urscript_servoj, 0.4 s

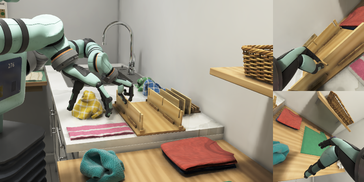R joints 107 76 -76 126 -131 95 -132, 462 -167 203, 0 0 -100, 100 0 0, 81, tips 13 -10 103, 18 89 104, 3 90 105. L joints 51 86 -45 139 82 -113 138, 431 319 71, 11 3 -99, -82 -56 -11, 0, tips 13 -34 103, 14 -46 104, 6 -38 53. Torso joints 240. Base. Camera 721 -806 443, -21 94 -27, 97 23 3
servoj([1.8734, 1.3214, -1.3189, 2.1935, -2.2838, 1.6544, -2.2961]) # right
rq_move(0) # right
set_thumb([0.013, -0.010, 0.103]) # right
set_index([0.018, 0.089, 0.104]) # right
set_middle([0.003, 0.090, 0.105]) # right
servoj([0.8878, 1.4996, -0.7778, 2.4198, 1.4301, -1.9647, 2.4006]) # left
rq_move(255) # left
set_thumb([0.013, -0.034, 0.103]) # left
set_index([0.014, -0.046, 0.104]) # left
set_middle([0.006, -0.038, 0.053]) # left
set_torso([0.240])
set_base([0.000, 0.000, 0.0000])

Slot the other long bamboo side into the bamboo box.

servoj([1.8752, 1.3232, -1.3180, 2.1954, -2.2829, 1.6557, -2.2962]) # right
servoj([0.8961, 1.5032, -0.7758, 2.4213, 1.4469, -1.9694, 2.4005]) # left
set_thumb([0.019, -0.061, 0.088]) # left
set_index([0.020, -0.020, 0.089]) # left
set_middle([0.006, -0.038, 0.054]) # left
